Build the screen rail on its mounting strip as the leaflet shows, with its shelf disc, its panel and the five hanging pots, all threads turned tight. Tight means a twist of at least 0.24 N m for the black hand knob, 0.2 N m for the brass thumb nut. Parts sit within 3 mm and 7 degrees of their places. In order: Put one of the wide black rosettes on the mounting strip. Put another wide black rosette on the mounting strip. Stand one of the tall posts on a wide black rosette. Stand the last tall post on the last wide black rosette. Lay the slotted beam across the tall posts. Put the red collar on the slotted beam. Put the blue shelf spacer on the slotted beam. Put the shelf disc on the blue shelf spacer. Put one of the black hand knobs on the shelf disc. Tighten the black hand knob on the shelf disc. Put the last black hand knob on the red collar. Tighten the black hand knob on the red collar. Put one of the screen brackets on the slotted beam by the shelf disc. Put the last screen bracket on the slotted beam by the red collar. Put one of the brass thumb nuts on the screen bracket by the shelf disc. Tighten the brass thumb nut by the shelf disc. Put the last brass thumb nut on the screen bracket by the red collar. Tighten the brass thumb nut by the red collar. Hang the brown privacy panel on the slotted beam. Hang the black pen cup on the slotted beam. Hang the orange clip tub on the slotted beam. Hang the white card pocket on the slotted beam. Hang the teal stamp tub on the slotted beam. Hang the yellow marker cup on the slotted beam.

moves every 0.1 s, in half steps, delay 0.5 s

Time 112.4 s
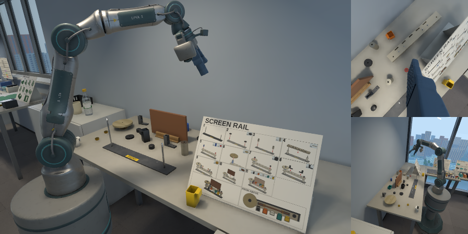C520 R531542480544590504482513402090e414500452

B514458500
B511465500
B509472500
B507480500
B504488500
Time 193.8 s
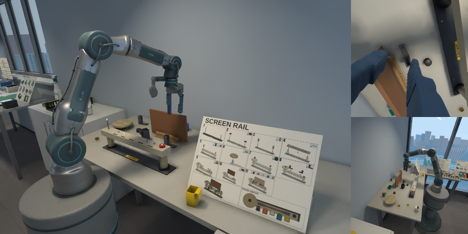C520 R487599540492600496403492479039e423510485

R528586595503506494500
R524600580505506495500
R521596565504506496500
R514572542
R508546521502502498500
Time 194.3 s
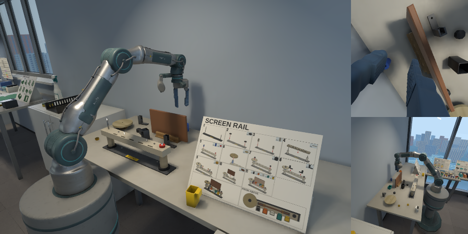C520 R495602571497600498401497486039e432526503

R504518504
hold
R500500496
hold
hold
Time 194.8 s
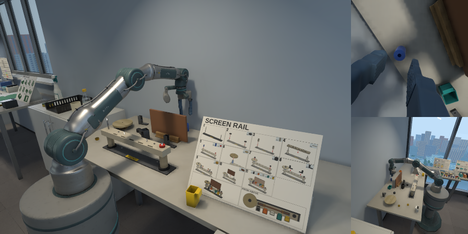C520 R501625590499600499400499491039e440548518

hold
R500498496
R501498494
hold
hold
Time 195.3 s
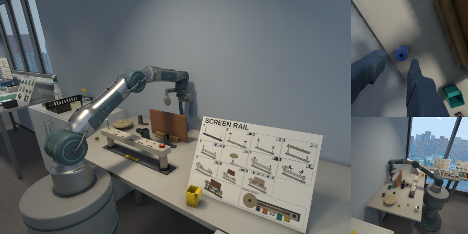C520 R501628591500600500400500491039e440549519

hold
R498506496
R498518496
R498536496
R498548498
R498554498
R500548498
R502536496
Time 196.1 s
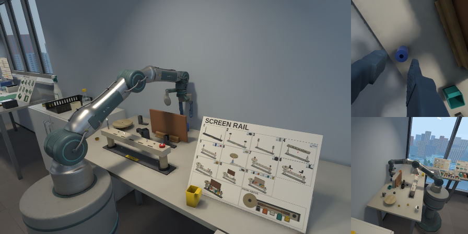C520 R502628591500600500400500491039e440549519

R504526496
R504512496
R502504498
hold
hold
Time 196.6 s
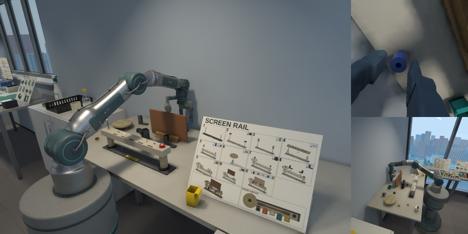C520 R502641591500600500400500491039e442553520

R500498498500500500480
hold
hold
R498496496
hold
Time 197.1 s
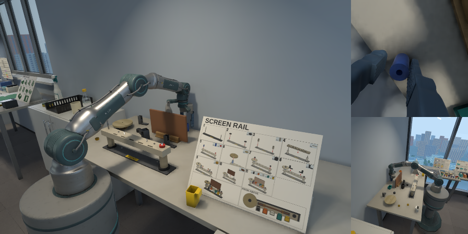C520 R502644591500600500400500491039e442555520

hold
hold
R498496498500500500490
hold
hold
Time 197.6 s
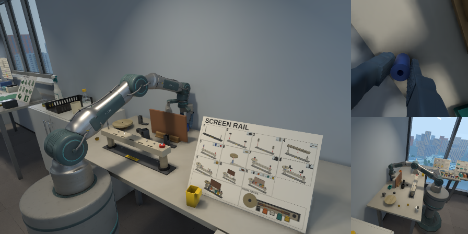C520 R502645591500600500400500491027e442555520

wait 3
R500490498
R498478496502498498500
R493450493502496498500
R485420491500492500500
R471396487500484500500
R458384481500476500500
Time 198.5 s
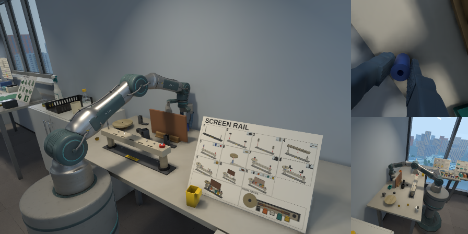C520 R502644591500600500400500491027e442555520

R441380473500468500500
R431384468498462502500
R424390465498458501500
R421396464499456502500
R411414459499450502500
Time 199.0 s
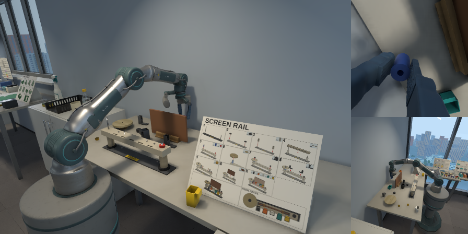C520 R499627589501600501402501482027e439546517

R399436455499444502500
R387462449499436502500
R378478446499432502500
R374488443499430501500
R374488444498428501500
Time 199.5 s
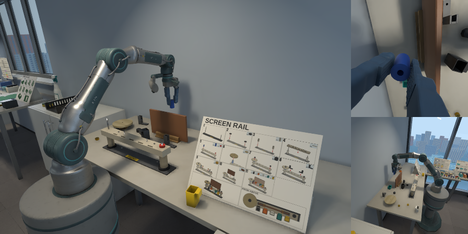C520 R480599581501600501414501449027e425523506

R375490444498428501500
R375490445501430502500
R374490443500430502500
R374488443498428502500
R374490444498428502500
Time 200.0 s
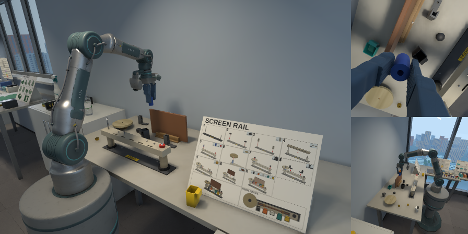C520 R450592569501600500457501410027e405506489

R378494446500432502500
R395506451499442502500
R418516463499454502500
R452520480499472502500
R477518491499486502500
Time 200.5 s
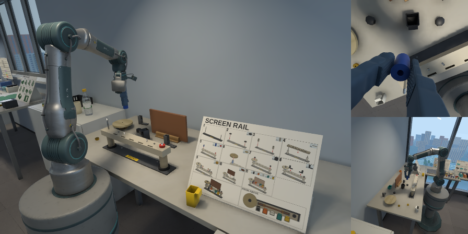C520 R415589553501600500526500403027e387496466

hold
hold
R500498497
hold
hold
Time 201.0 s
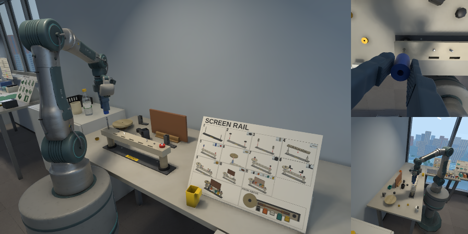C520 R397593546500600500558500418027e383495457

hold
R500500497
R500504497
R498510499
R500514500
R500516497
R500516497
R500512497
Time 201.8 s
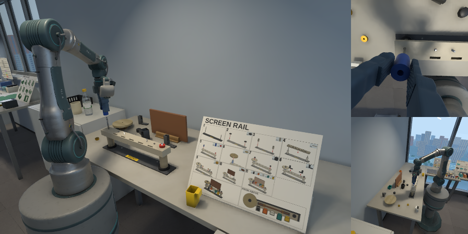C520 R397594546500600500558500419027e383495458

R500506497
hold
R500498497
hold
hold
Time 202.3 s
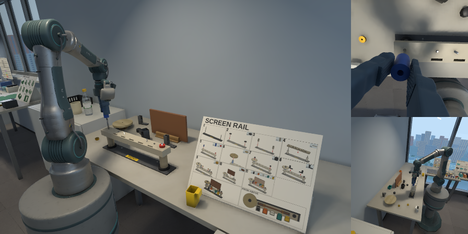C520 R396598546500600500558500419027e384495459

R500508497
R500522497
R500542497
R500556497
R500574497
R498564499498500499500
R500532497
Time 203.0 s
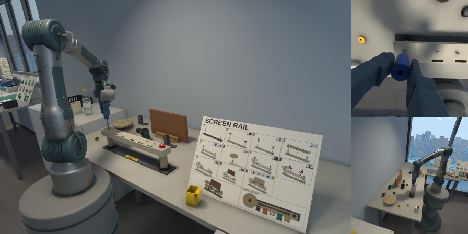C520 R396600546500600500558500419027e384495460

R500512497501500498510
R500504497500500500500
hold
hold
hold
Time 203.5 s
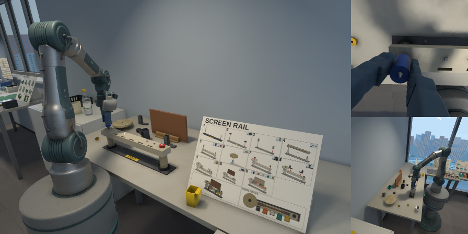C520 R397613546500600500558500419027e385496467

hold
R500494497
R501488496
R502476494
R502462494
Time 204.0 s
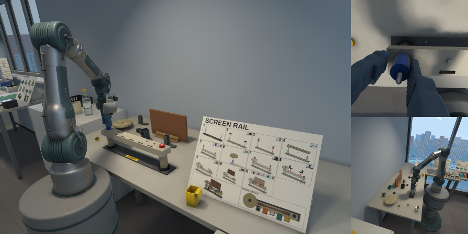C520 R397616546500600500558500418037e385497468

R500448497
R499438502501498498496
R494430515501492491500
R491430533502484484500
R484450563501470471500
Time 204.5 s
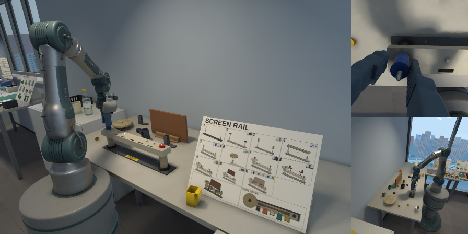C520 R397613545501600500558500419037e385496466

R481478589501458460500
R476512609500450449500
R472536618497448445500
R470554620492448442500
R470560621487450442500
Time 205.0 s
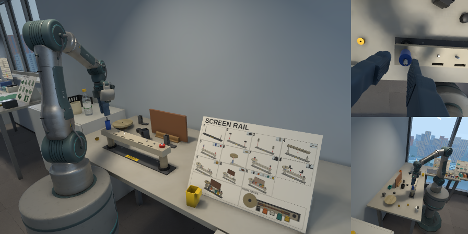C520 R396598549506600501562497422033e383496461

R470560618484452441500
R470560618479454439500
R471560617476458440500
R472564614474464441500
R475568596476472448500
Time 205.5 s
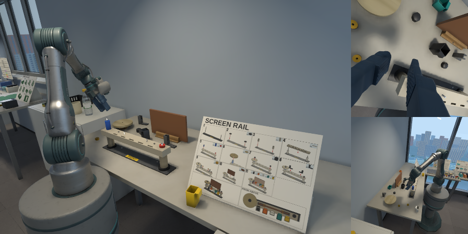C520 R390602576546589509581463454033e375502486

R481574574479478456500
R488560546487486472500
R497542520493494487500
R500520504
R502508498500498500500
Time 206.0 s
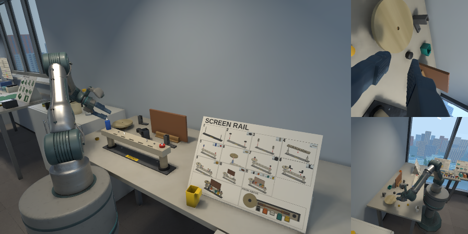C520 R382618607580558517560420495033e357528520

hold
hold
R504508498
R508520499
R516530500
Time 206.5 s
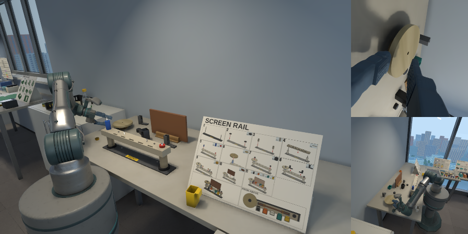C520 R379631618589542520541409510033e349548533

R524532500
R532520503
R534506505
R534498505
R532496505
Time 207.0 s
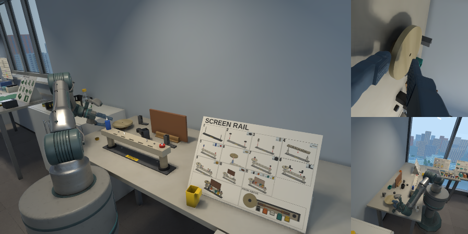C520 R380634619589542521541409510033e350550534

R522490502
R512482501502500500474
R506472499
R506468499
R506470499
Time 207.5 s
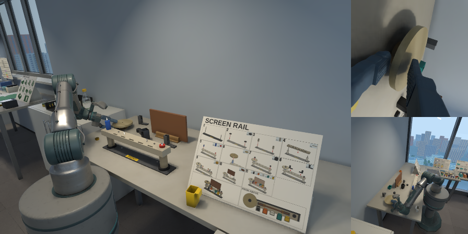C520 R388639620589542520541409510033e353551536

R502476498
R500482498
hold
R500496498500500498500
hold
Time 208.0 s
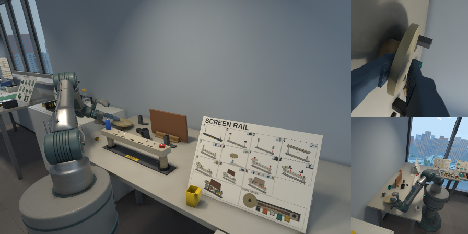C520 R391634621588542521541409509012e356548535

R498496498
R498488496
R499476492
R498456476500500496500
R498436456501500492500
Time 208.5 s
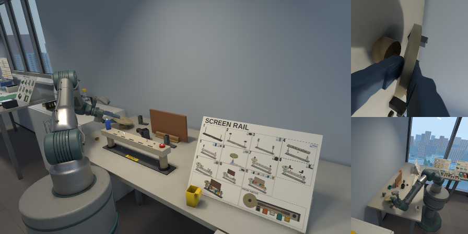C520 R392631621589541521540409510011e356547535

R497420427503500488500
R495416403503500486500
R493416387504502482500
R494416383504502480500
R494416383504502480500
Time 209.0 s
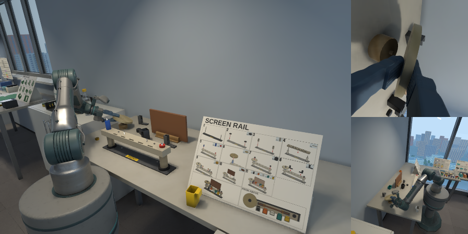C520 R392628620589541521539409510011e356544533

R496418383504502480500
R495424379504504480500
R493434375504504480500
R493454371504504480500
R494478373504502478500
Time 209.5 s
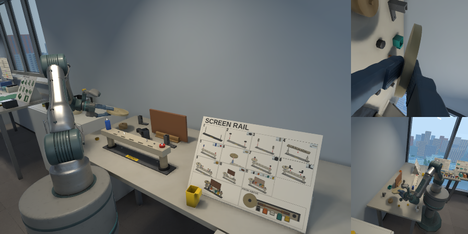C520 R390607596593528523527404507011e356524516

R494508391504502480500
R494532417503502486500
R497536449503504492500
R498526476
R501514492
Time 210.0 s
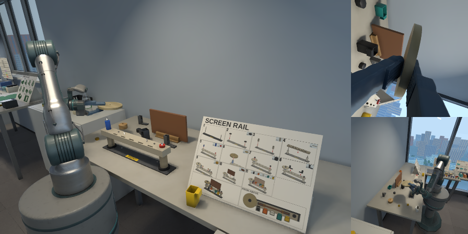C520 R389590562597510524510400503011e355509494

hold
hold
hold
hold
hold
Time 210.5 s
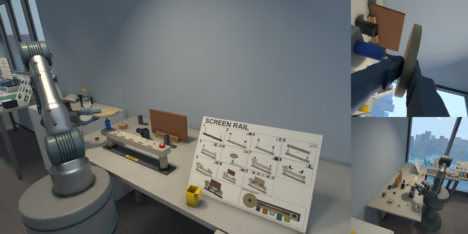C520 R388596547597501523501400500011e350511495

hold
R500498498
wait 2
R500502498
R500506498
R498512498500500498500
R498516496
R500520496
R500520496
R500518498
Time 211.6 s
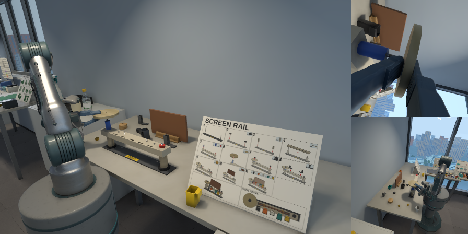C520 R388597547597501523501400500011e350512496

R500514498
R506510499
R508504501
R498502502
R490502501
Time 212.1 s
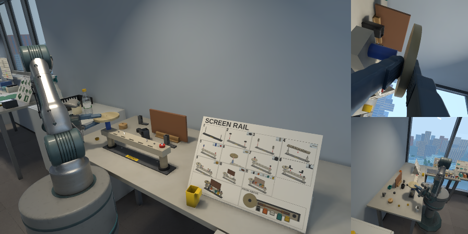C520 R388602547597500523500400500011e347515500

R496504494
R505504490
R504504498
R501500510
R499500506
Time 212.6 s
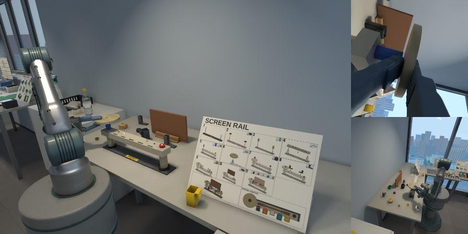C520 R388604547598500522500400500011e346517502

R498502498500498500500
hold
hold
hold
R500500496500500502514
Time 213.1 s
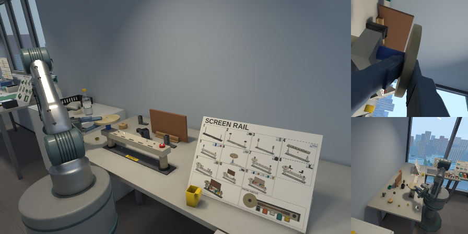C520 R388605547598500521500400501012e346518503

hold
hold
hold
R500498498
hold
R500496498
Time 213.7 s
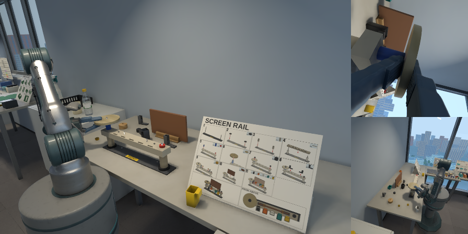C520 R388605547597500523500400500012e345518502

R500494498
R492490495
R481488492
R463486489
R447486485
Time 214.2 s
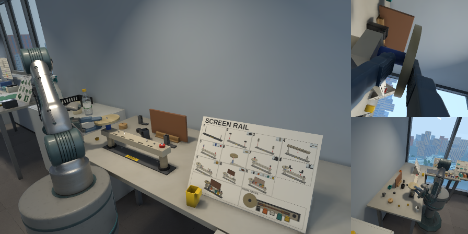C520 R388606547597501523500400501026e345518502

R441478481507500509500
R452462480516502523500
R474444480530506545519
R493436481543512564500
R511442491551520577500
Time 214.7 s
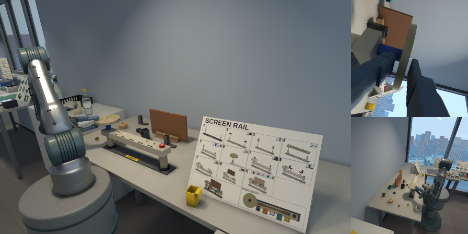C520 R382603546597501523501400501026e344517500

R524460506553528581500
R538482526549538581500
R553502547542544578500
R568514566535548573500
R579520578528548567500
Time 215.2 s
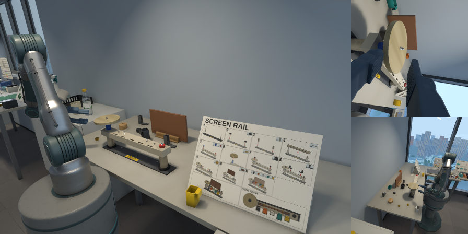C520 R374592541593530521535409476045e353505482

R584522587522548561500
R586522592518546553500
R585528592511542544500
R581540585506538539500
R573560577503534533500
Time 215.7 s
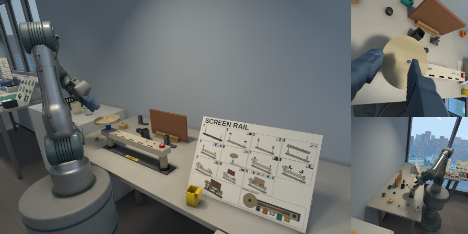C520 R387590553560579513561465429045e376496464

R564582569501530529500
R558598563499526525500
R555606560500524523500
R551606554497522520500
R542604545496518518500
